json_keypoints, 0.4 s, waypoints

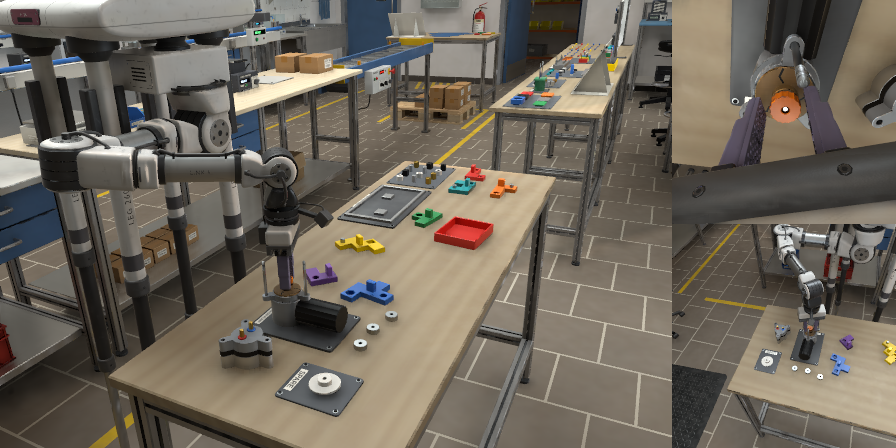R 577 -92 98, 0 -1 -100, 58 -82 1, 34. Base. Camera 1315 -788 628, -60 70 -39, 76 64 -4
{"arm": {"points": [576.9, -90.9, 217.6, 561.6, -69.4, 97.4, 593.0, -113.7, 97.8]}, "base": [0.0, 0.0, 0.000]}

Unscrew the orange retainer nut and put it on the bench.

{"arm": {"points": [577.2, -91.1, 218.5, 578.3, -66.8, 98.2, 575.8, -118.0, 98.8]}, "base": [0.0, -0.1, 0.000]}
